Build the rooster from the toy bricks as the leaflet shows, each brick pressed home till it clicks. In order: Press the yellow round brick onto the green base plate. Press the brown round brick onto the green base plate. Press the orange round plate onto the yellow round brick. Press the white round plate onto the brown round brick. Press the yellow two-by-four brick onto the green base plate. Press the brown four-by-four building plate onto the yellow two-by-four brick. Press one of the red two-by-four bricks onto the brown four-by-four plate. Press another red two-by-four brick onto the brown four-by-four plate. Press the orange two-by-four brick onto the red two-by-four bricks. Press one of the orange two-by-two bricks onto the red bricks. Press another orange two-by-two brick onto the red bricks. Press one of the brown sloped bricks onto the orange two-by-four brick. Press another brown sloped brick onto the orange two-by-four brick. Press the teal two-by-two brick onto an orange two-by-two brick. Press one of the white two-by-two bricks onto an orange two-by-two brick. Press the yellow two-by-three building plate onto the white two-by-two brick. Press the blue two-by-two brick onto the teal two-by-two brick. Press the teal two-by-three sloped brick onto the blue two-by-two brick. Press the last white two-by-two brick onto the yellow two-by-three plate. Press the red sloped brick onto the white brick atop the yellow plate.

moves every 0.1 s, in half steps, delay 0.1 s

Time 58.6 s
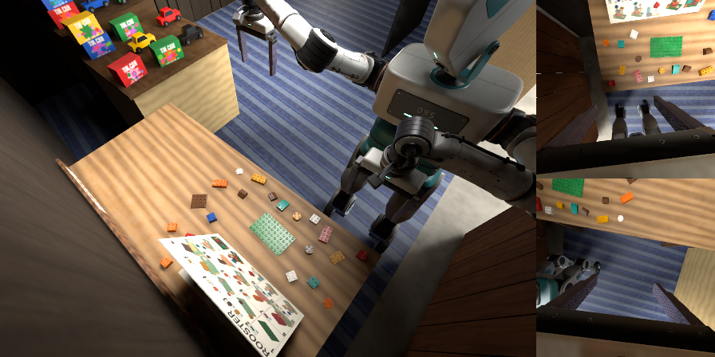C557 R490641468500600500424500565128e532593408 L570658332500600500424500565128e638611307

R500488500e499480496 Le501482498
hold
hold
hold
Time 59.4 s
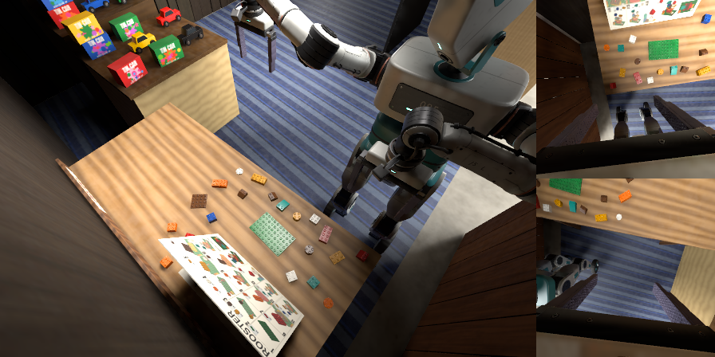C557 R489638467500600506423496564128e533589406 L570654331494600495427499569128e639606306

R472468488554492501500 L515452471461534543500
R465460484568488501500 L516448473463538549500
R460454479575488502500 L514446476466540552500
R458452474577488501500 L513448480472538553500
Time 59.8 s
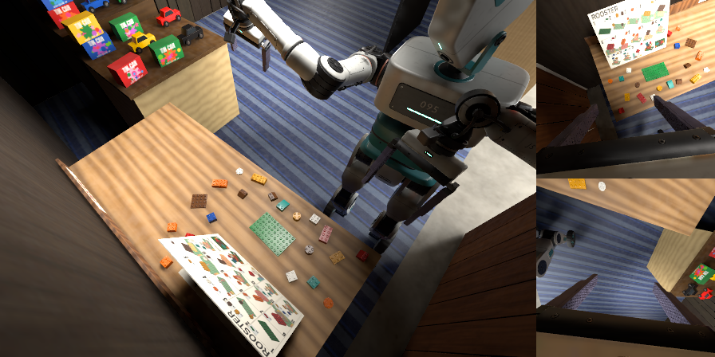C557 R482630465497587548419469550128e537602393 L573643325458587475448500586128e657603300

R460450471579488501500 L513452486479534547500e615538481
R461448467578488499500 L510466491486524535500
R459448461578488499500 L505478497491514521500
R462448456579488501500 L502490500496506509500
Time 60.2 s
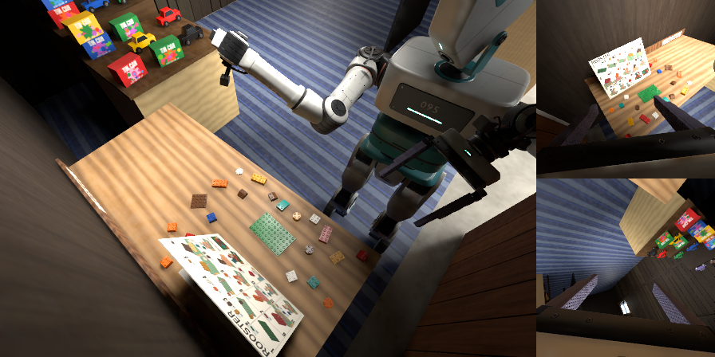C557 R473619457490545589416448517128e541625383 L576634322428565476468500595128e681611295

R467448451579490501500e518600499
R473448441579488501500e517600508
R476450432578486499500e519604518
R482454422578486499500e523606527
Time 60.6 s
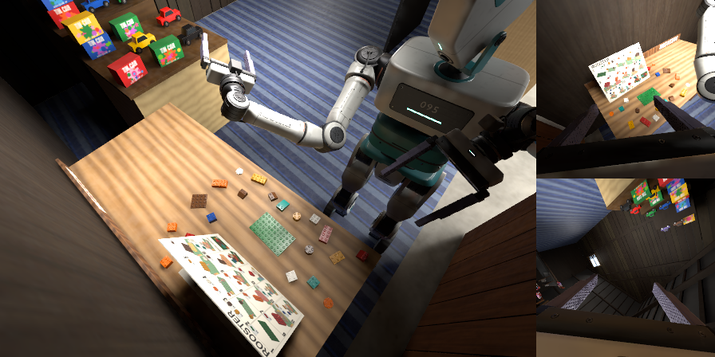C557 R466607445481488597417449477128e545648383 L576633322426563476470500595128e684612295

R488456414578484499500e527602532
R494460404578484497500
R499462397578484497500
R501466392578486499500
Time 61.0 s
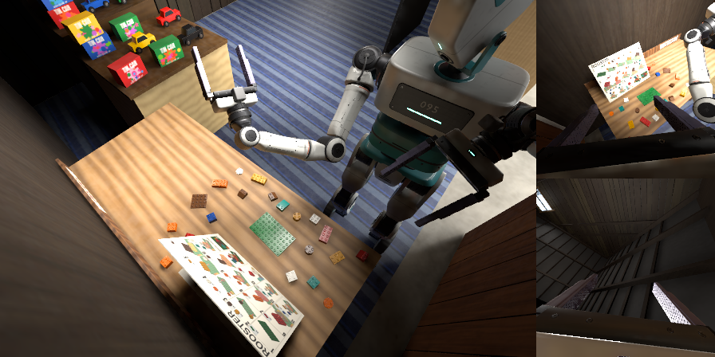C557 R464598425470437571421475444128e551670390 L576633322426563476470500595128e684612295

R503470390579486501500
R503476384579488501500
R506480379579488503500
R512486377579488503500
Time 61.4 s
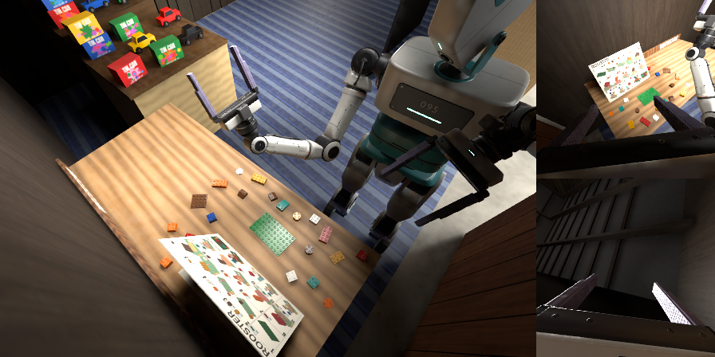C557 R465592399465409520428513432128e552687406 L576633322426563476470500595128e684612295

R516494376580490505500
R522504377580492506500
R527512380580492506500
R529522387578492505500
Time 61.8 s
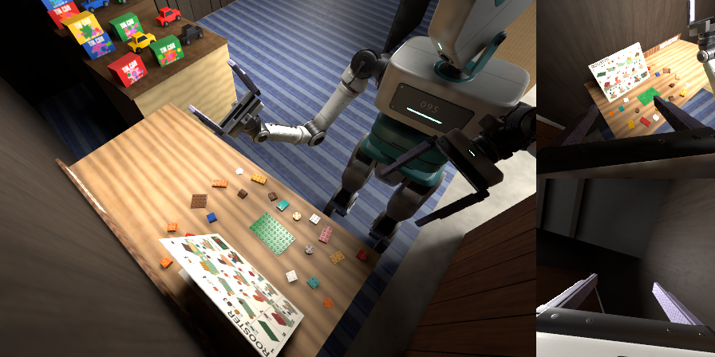C557 R469592372468413462431549446128e543694431 L576633322426563476470500595128e684612295

R529530394576494505500
R534530405568494507500
R542526415560492509500
R543526425554492511500
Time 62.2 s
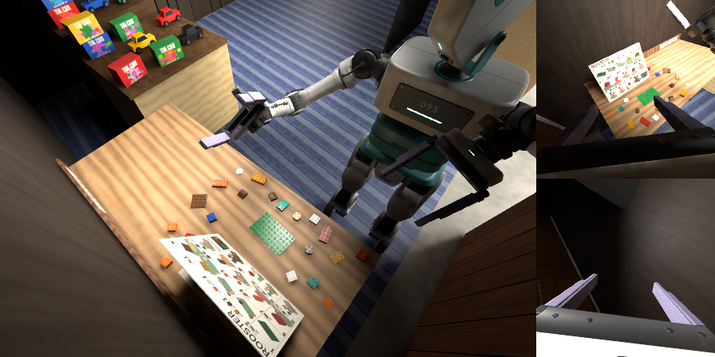C557 R476600349474444422430567475128e524679458 L576633322426563476470500595128e684612295

R533532450546496509500
R523536469541500506500
R523538478539502507500
R527546483538504505500
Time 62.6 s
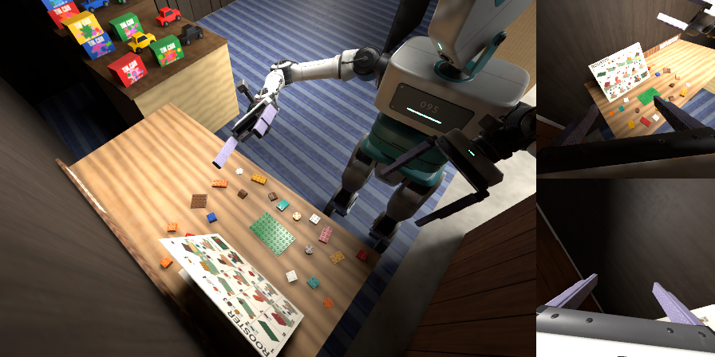C557 R483608338477472407426568497128e512653471 L576633322426563476470500595128e684612295

R532556488542506504500e494416518
R542566494549508504500e496434509
R555574498557506506500e495448497 Le502502500
R564582515567504504500e495454489 Le502502500
